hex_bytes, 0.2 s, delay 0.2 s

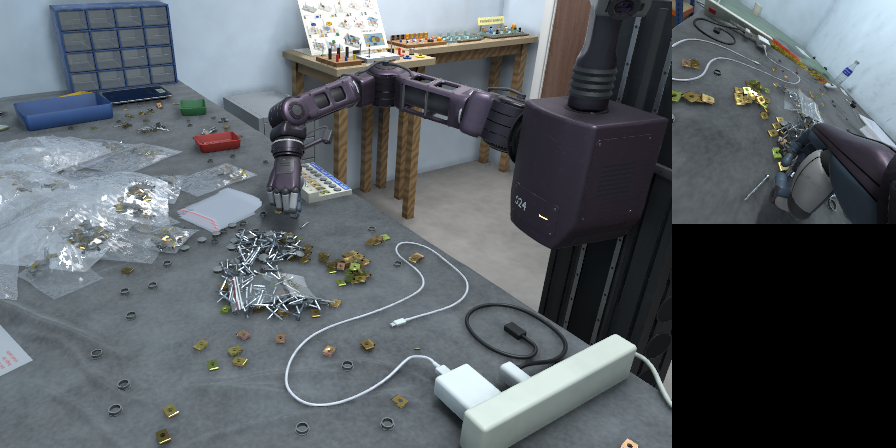R -74 481 979, 11 99 -1, -12 0 -99, 3, tips 14 28 91, 15 50 92, 6 36 62, -8 34 55, -18 33 50. Base. Camera 512, 0 45 89, 100 -1 0

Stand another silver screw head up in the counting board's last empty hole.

7F381280482A7EF635F65800800800800800800800800800800800800800800800800800800
